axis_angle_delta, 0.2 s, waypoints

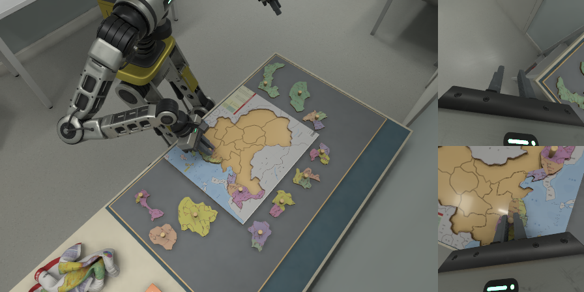R 348 -311 44, 55 8 -83, 16 -99 1, 12. L 379 360 124, 55 18 -82, 31 -95 0, 30. Base. Camera 564 -756 917, -19 47 -86, 93 36 -1

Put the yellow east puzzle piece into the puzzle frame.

right position: 0.0 0.0 -0.4; gripper: 0.0
base: 0.0 0.0 0.0
